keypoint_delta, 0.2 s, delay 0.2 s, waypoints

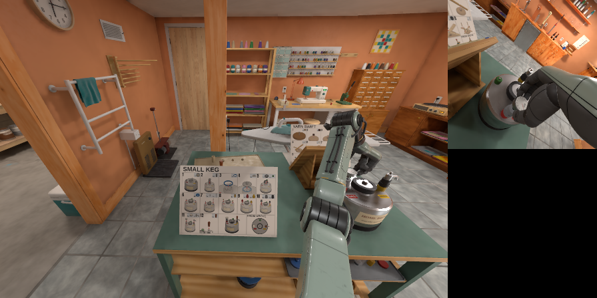R 547 408 523, 3 100 0, 100 -3 1, 34, tips 19 27 148, 31 80 150, 8 82 150, -13 52 67. Base. Head 78 30. Camera 660, 0 50 87, 100 0 0

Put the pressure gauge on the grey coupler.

R498503501517500500487500495t501513497i499494499m500494498r500500500 B500500500 E497501
